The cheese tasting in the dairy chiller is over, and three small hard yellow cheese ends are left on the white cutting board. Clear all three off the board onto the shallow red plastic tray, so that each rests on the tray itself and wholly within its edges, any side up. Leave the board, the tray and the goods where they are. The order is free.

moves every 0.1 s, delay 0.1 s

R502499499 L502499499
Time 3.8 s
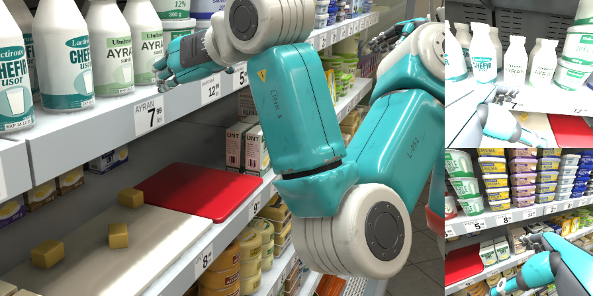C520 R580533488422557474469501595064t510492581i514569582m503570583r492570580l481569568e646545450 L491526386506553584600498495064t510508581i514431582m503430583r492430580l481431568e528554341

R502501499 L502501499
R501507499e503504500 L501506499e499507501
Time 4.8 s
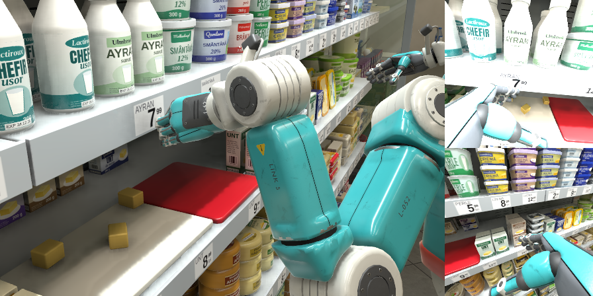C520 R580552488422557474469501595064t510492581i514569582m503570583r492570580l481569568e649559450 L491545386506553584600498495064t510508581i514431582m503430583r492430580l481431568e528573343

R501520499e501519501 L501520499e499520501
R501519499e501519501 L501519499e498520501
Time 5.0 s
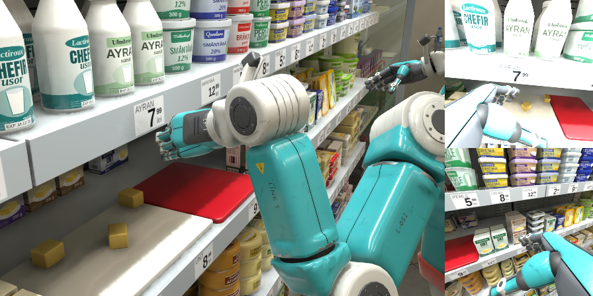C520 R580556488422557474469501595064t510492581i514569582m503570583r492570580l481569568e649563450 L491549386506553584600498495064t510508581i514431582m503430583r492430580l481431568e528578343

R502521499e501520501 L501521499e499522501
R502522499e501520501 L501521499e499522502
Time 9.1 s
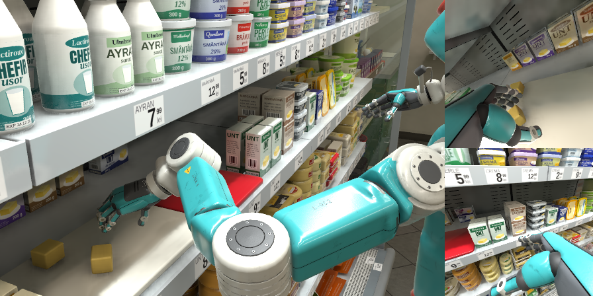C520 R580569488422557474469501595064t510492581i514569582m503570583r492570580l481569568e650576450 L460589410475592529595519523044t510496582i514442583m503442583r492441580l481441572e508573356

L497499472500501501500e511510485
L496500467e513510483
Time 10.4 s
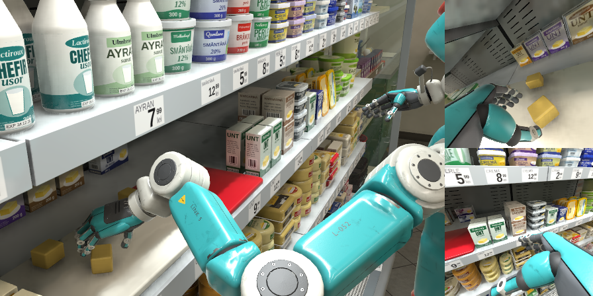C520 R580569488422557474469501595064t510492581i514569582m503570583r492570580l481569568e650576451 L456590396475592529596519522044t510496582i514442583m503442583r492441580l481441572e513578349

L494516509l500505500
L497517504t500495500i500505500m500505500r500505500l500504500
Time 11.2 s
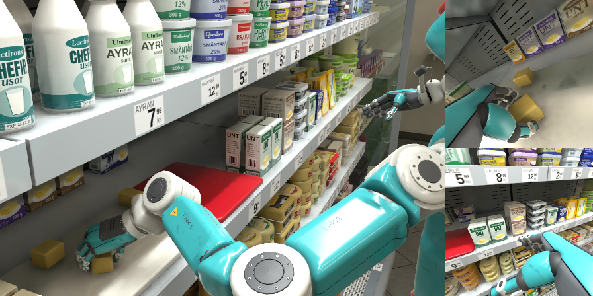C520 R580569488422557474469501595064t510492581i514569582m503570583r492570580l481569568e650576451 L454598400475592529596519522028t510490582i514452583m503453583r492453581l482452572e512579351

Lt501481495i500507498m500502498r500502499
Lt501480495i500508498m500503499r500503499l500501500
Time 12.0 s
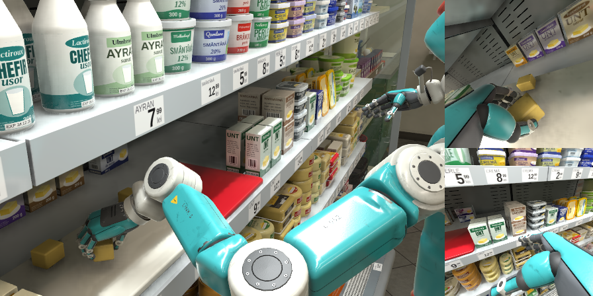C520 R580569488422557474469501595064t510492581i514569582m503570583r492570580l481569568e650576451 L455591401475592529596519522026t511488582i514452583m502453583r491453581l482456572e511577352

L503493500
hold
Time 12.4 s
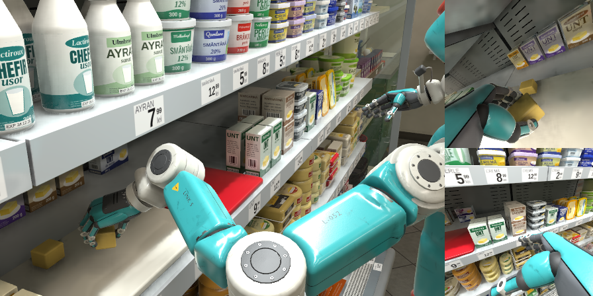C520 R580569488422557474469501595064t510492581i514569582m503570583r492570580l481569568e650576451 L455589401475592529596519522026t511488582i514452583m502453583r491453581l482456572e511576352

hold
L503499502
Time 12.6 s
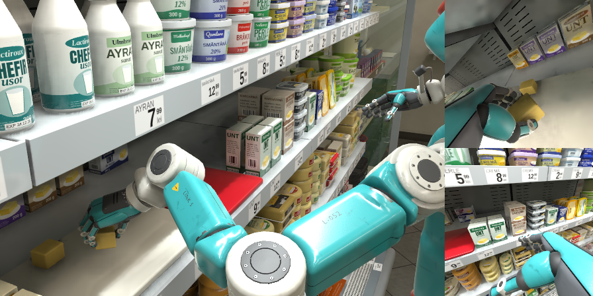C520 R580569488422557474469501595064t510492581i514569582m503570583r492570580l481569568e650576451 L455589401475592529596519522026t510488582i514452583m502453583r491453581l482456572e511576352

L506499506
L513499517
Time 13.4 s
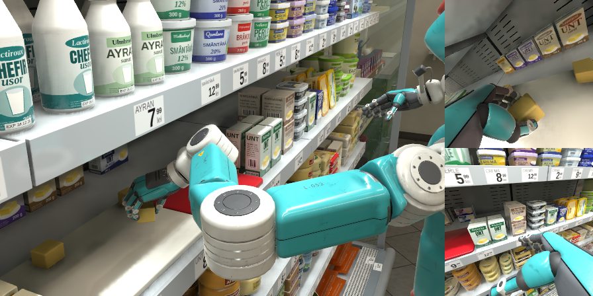C520 R580569488422557474469501595064t510492581i514569582m503570583r492570580l481569568e650576451 L470589426474592529596520522026t510488582i514452583m502453583r491453581l482456572e502560369

L531499546
L532499546
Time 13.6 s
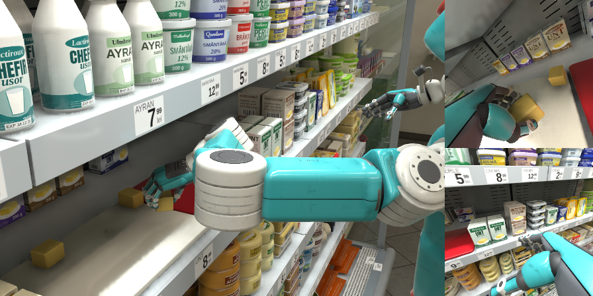C520 R580569488422557474469501595064t510492581i514569582m503570583r492570580l481569568e650576450 L476589436474592529595520523026t510488582i514452583m502453583r491453581l482456572e502551380

L532499546500500499500e516473559
L530500544
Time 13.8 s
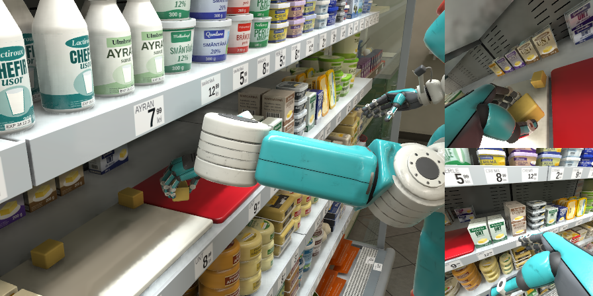C520 R580569488422557474469501595064t510492581i514569582m503570583r492570580l481569568e650576450 L482589446474592529595520523026t510488582i514452583m502453583r491453581l482456572e505546392

L526502539
L519509529500500500500
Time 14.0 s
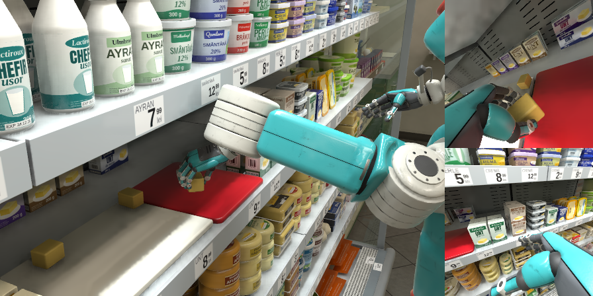C520 R580569488422557474469501595064t510492581i514569582m503570583r492570580l481569568e650576450 L488590455474592529595519523026t510488582i514452583m502453583r491453581l482456572e509544401

L511515517
L505517507
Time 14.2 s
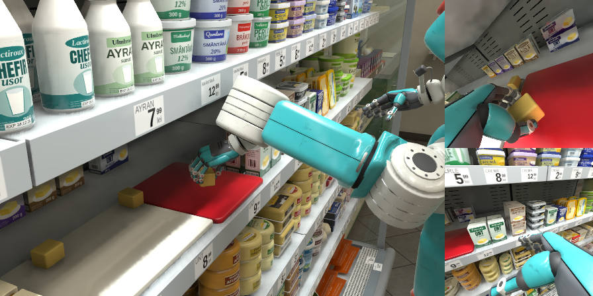C520 R581569488422557474469501595064t510492581i514569582m503570583r492570580l481569568e650576450 L492592461474592528595519523026t510488582i514452583m502453583r491453581l482456572e511545407

L500516502
L499512499
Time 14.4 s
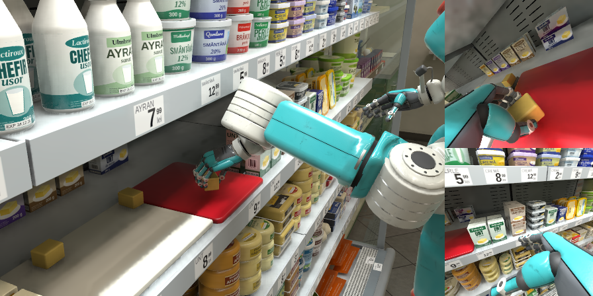C520 R581569488422557474469501595064t510492581i514569582m503570583r492570580l481569568e650576450 L492596463474592529595519523026t510488582i514452583m502453583r491453581l482456572e512547409

L500507498t499486497i499508499m501504499r501503499
Lt500495500i500503500m500501500r500501500
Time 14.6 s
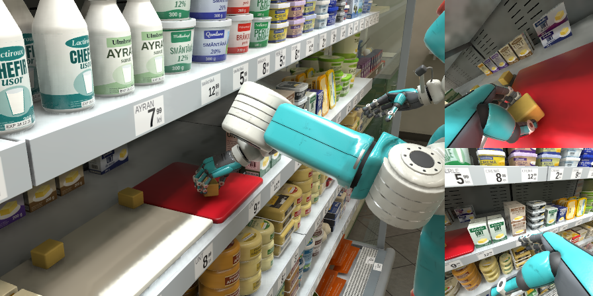C520 R581569488422557474469501595064t510492581i514569582m503570583r492570580l481569568e650576450 L492599463474592529595519523026t510488582i514452583m502453583r491453581l482456572e512548409

L501500499t500501500i500499500m500499500r500499500l500499500
Lt500503500i500497500m500497500r500497500l500496500
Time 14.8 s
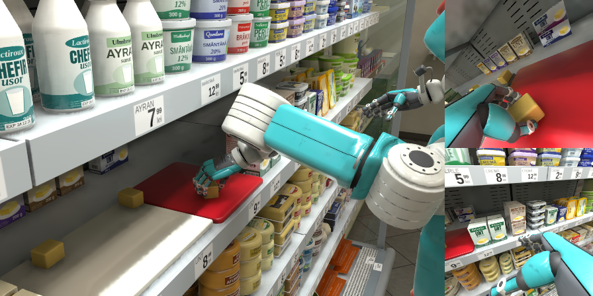C520 R581569488422557474469501595064t510492581i514569582m503570583r492570580l481569568e650576450 L492599463474592529595519523027t510489583i514452583m503452583r492453581l482456572e512548409

L500500498t500504500i500495500m500495500r500495500l500494500
L500500498t500509499i500490499m500491499r500489500l500487500
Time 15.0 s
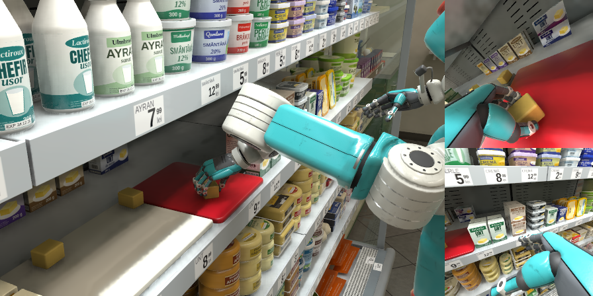C520 R581569488422557474469501595064t510492581i514569582m503570583r492570580l481569568e650576450 L492599463474592529595519523031t510491582i514450583m503450583r492451581l482454572e512548409

Lt500506500i500493500m500492500
Lt500503500m500495500r500494499l501493500
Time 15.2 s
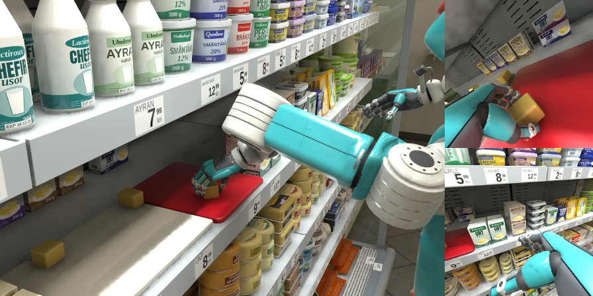C520 R581569488422557474469501595064t510492581i514569582m503570583r492570580l481569568e650576450 L492599463474592529595519523041t510495582i514444583m503445583r491445581l481446573e512548409

Lr500499499
Ll500498500
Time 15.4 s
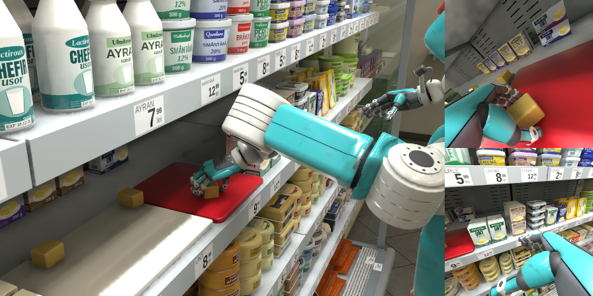C520 R581569488422557474469501595064t510492581i514569582m503570583r492570580l481569568e650576450 L492599463474592529595519523045t510497582i514442583m503442583r491441580l482442572e512548409

L500499497
hold
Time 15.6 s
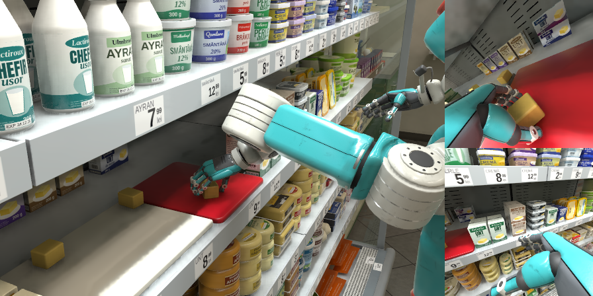C520 R581569488422557474469501595064t510492581i514569582m503570583r492570580l481569568e650576450 L492599463474592529595519523045t510497582i514442583m503442583r491442580l482441572e512548409

hold
hold
L501496498
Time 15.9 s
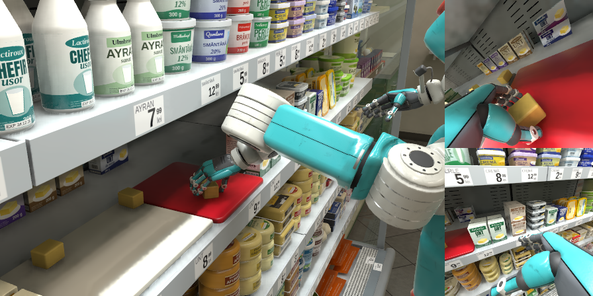C520 R581569488422557474469501595064t510492581i514569582m503570583r492570580l481569568e650576450 L492599463474592529595519523045t510497582i514442583m503442583r491442580l482441572e512548409

L501491498
L500482498
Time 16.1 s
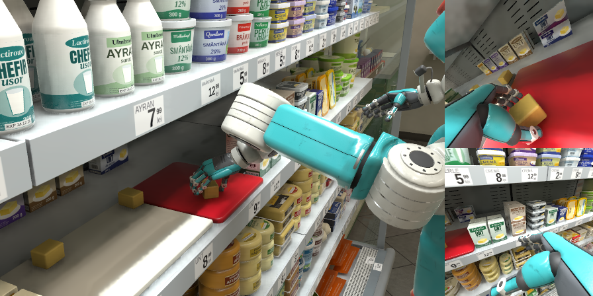C520 R581569488422557474469501595064t510492581i514569582m503570583r492570580l481569568e650576450 L492598463474592529595519523045t510497582i514442583m503442583r491442580l482441572e512547408

L498475496501499500500t500505500i500495500m500495500r500495500l500495498
L492477489502496501500
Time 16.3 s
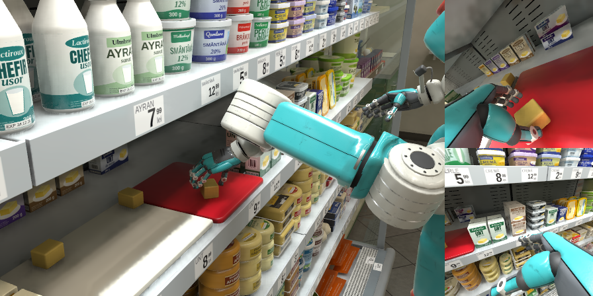C520 R581569488422557474469501595064t510492581i514569582m503570583r492570580l481569568e650576450 L491593462474592529595519524047t510498582i514441583m503441583r491441580l482441572e511545407

L485483482503494502500
L476491473504491502500t500501500
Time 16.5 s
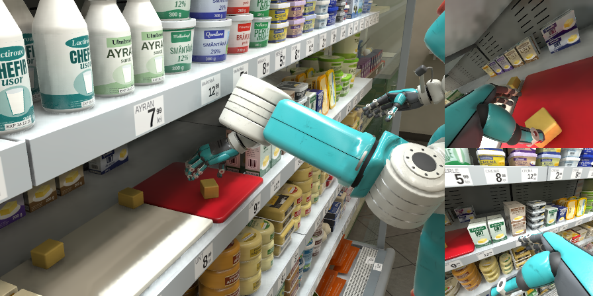C520 R581569488422557474469501595064t510492581i514569582m503570583r492570580l481569568e650576450 L488589459472591530594520528054t510501582i514437583m503437583r491437580l482438571e510544403

L469496465505488502500
L465499460506487503500
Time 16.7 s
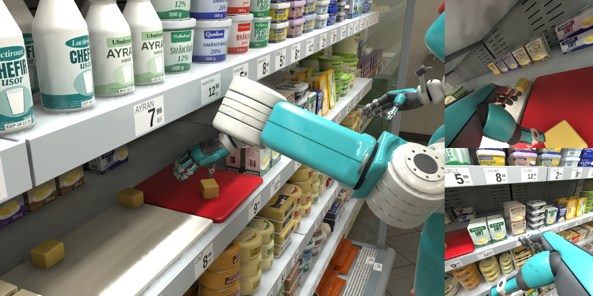C520 R581569488422557474469501595064t510492581i514569582m503570583r492570580l481569568e650576450 L481588452468590531591520537055t510501582i514437583m503437583r491437580l482437571e507544397

L464500459506486503500
L465500459506486503500
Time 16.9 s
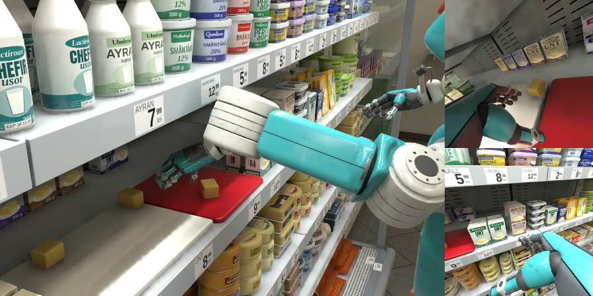C520 R580569488422557474469501595064t510492581i514569582m503570583r492570580l481569568e650576450 L473588444463588531586520546054t510501582i514437583m503437583r491437580l482437571e504546390

L466500458506486503500
L467500458506486504500
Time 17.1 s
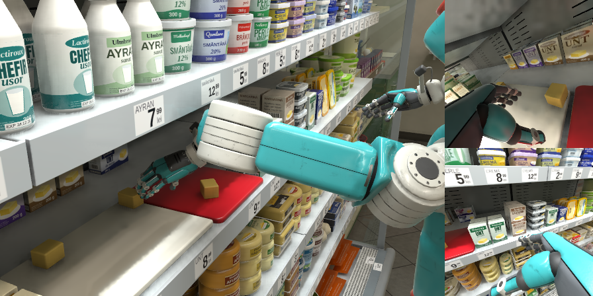C520 R580569488422557474469501595064t510492581i514569582m503570583r492570580l481569568e650576450 L466588435458585531581519556054t510501582i514437583m503437583r491437580l482437571e503549384

L468500458506486504500
L469500458506486503500
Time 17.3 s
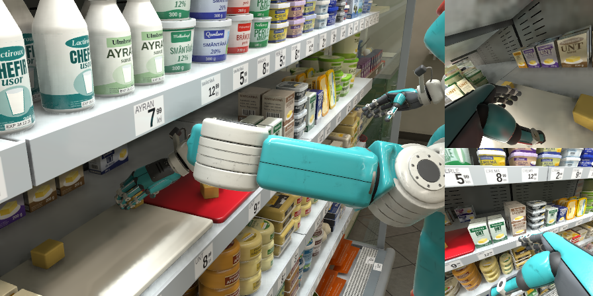C520 R580569488422557474469501595064t510492581i514569582m503570583r492570580l481569568e650576450 L458588427453583530574518565054t510501582i514437583m503437583r491437580l482437571e502553377

L469500458506486503500
L469500458506486503500
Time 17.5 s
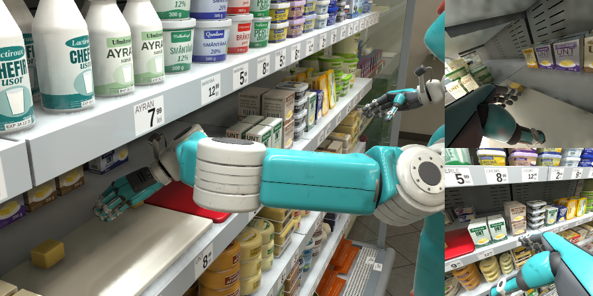C520 R580569488422557474469501595064t510492581i514569582m503570583r492570580l481569568e650576451 L451589418449581529567516573054t510501582i514437583m503437583r491437580l482437571e502557372

L471500459506486503500
L476500463505487503500
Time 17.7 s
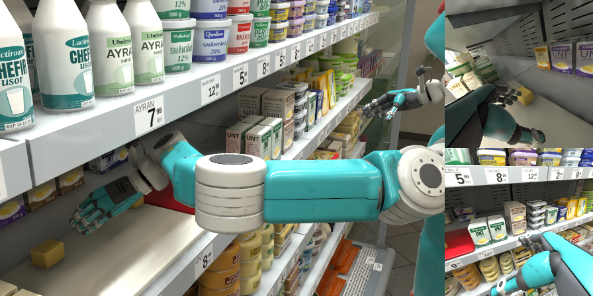C520 R580569488422557474469501595064t510492581i514569582m503570583r492570580l481569568e650576451 L444589409444578527559514580054t510501582i514437583m503437583r491437580l482437571e502560369

L481500470504490503500
L488499480502494502500
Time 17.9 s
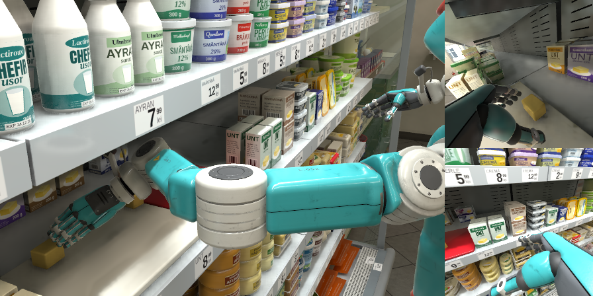C520 R580569488422557474469501595064t510492581i514569582m503570583r492570580l481569568e650576451 L440589403441577525552513585054t510501582i514437583m503437583r491437580l482437571e502562367

L495499489501497501500
hold
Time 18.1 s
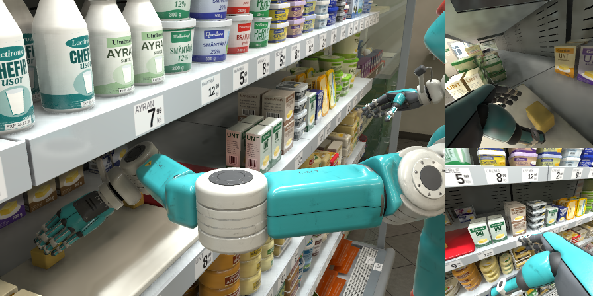C520 R580569488422557474469501595064t510492581i514569582m503570583r492570580l481569568e650576451 L438589401440576524550512586054t510501582i514437583m503437583r491437580l482437571e502562367

hold
hold
hold
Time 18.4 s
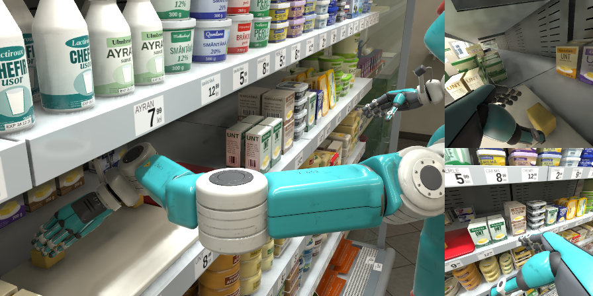C520 R580569488422557474469501595064t510492581i514569582m503570583r492570580l481569568e650576451 L438589401439576524550512586054t510501582i514437583m503437583r491437580l482437571e502562367

hold
L503498499
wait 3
L500499499
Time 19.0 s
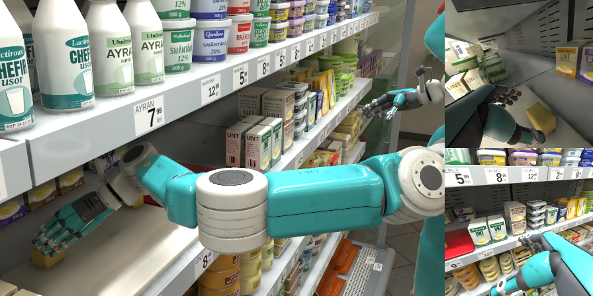C520 R580569488422557474469501595064t510492581i514569582m503570583r492570580l481569568e650576451 L438589401439576524550512586054t510501582i514437583m503437583r491437580l482437571e502562367

L496501501
L491507503500499500500
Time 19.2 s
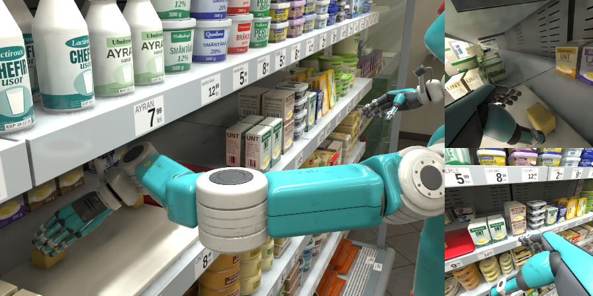C520 R580569488422557474469501595064t510492581i514569582m503570583r492570580l481569568e650576451 L437589401439576524550512586054t510501582i514437583m503437583r491437580l482437571e502561369

L488512505t500496500i500503500m500505500r500506500l500505501
L491515504
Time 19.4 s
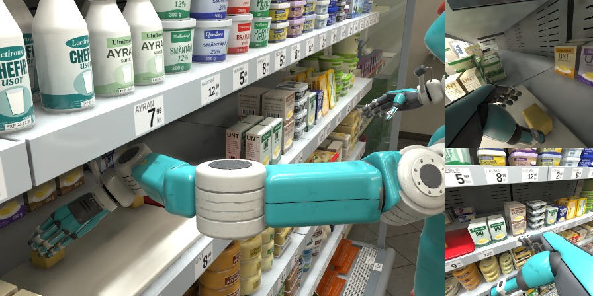C520 R580569488422557474469501595064t510492581i514569582m503570583r492570580l481569568e650576451 L434592402439576523549513586054t510501582i514437583m503437583r491437580l482438571e501557374

L497517502i500503500m500505500r500506500l500505501
L500513499t500497500i500503500m500505500r500505500l499503500
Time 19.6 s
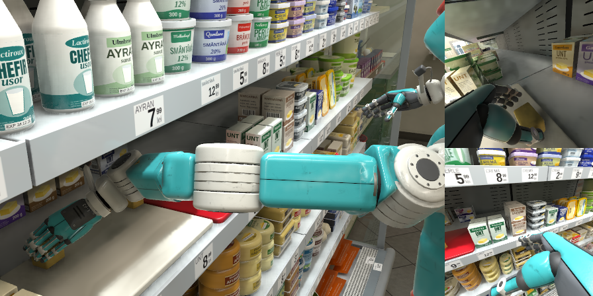C520 R580569488422557474469501595064t510492581i514569582m503570583r492570580l481569568e650576451 L432595403439576523549513586048t510498582i514440583m503441583r491442580l482443573e501556378

L502506497t500497500m500505500r500505500l499501499
L503502497t500497500i500503500m500505500r500505500l499500499
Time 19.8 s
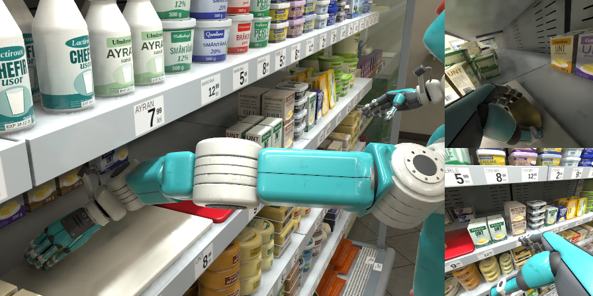C520 R580569488422557474469501595064t510492581i514569582m503570583r492570580l481569568e650576450 L432598403439576523549512586044t510497582i514441583m503444583r491445580l482447573e501557379

Lt500497500i500503500m500505500r500505500l500498499
Lt500497500m500505500r500505500l500498498
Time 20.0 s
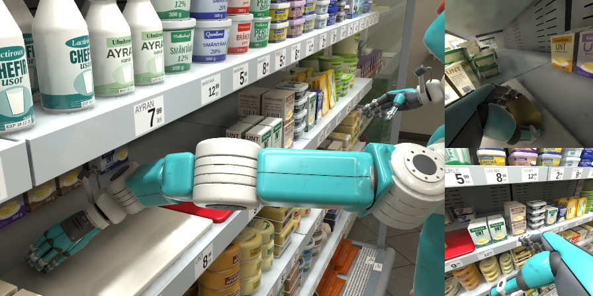C520 R580569488422557474469501595064t510492581i514569582m503570583r492570580l481569568e650576450 L432598403439576523549512586040t510495582i514443583m503447583r491448580l482448574e501557379

Lt500502500i500503500m500501500r500505500
Li500503500r500499500l499494498
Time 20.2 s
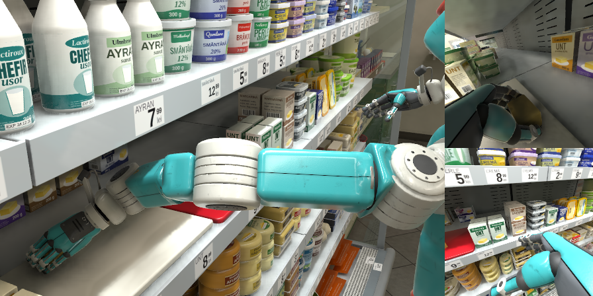C520 R580569488422557474469501595064t510492581i514569582m503570583r492570580l481569568e650576450 L432598403439576523549512586039t510495582i514444583m503448583r491450580l483447573e501557379

L502498499i500503500r500499500
L503495500t499501500i500504500l500496500
